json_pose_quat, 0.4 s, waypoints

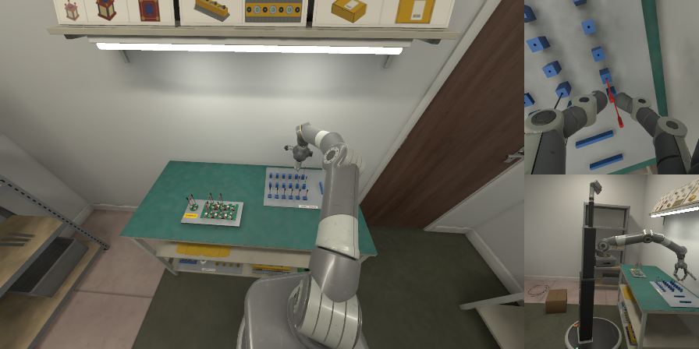R 806 -188 128, 13 -7 -99, 85 -51 15, 8, tips 0 -18 176, 30 122 159, 0 14 178, -30 125 157. Base. Head -7 46. Camera 17 147 896, 69 -9 -72, -12 -99 0
{"arm": {"position": [0.806, -0.188, 0.128], "rotation": [0.062, 0.868, 0.491, 0.039], "gripper": 0.008, "thumb": [0.000, -0.018, 0.176], "index": [0.030, 0.122, 0.159], "middle": [0.000, 0.014, 0.178], "ring": [-0.030, 0.125, 0.157]}, "base": [0.000, 0.000, 0.000], "head": [-0.123, 0.799]}

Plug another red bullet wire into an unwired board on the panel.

{"arm": {"position": [0.808, -0.188, 0.126], "rotation": [0.053, 0.871, 0.487, 0.027], "gripper": 0.000, "thumb": [0.000, -0.015, 0.176], "index": [0.030, 0.124, 0.157], "middle": [0.000, 0.009, 0.177]}}
